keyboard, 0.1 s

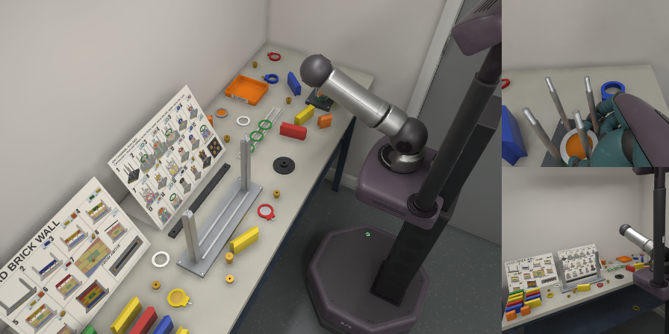R 319 1214 1453, -58 70 41, 57 0 82, 24, tips 15 20 124, 16 73 125, 6 45 63, -10 43 56, -22 42 50. Base. Camera 1258, 0 76 65, 100 0 0

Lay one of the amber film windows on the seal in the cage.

> x15
